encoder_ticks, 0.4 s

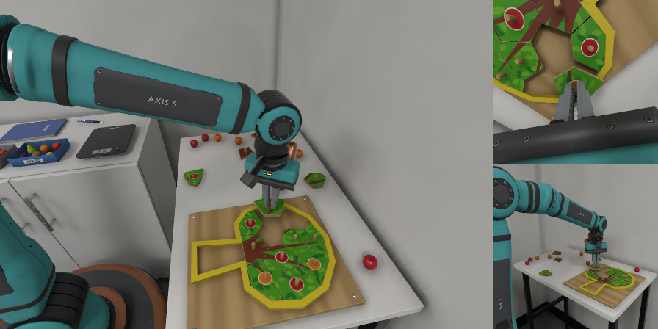R joints 24 0 111 0 69 -54, 589 -238 55, 0 1 -100, -49 87 1, 7. Base. Camera 299 -536 483, 48 64 -60, 78 -62 -4
2325,2052,3306,2051,2834,1436,7,0,0,2048

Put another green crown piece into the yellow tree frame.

2330,2055,3319,2048,2819,1412,0,0,0,2048
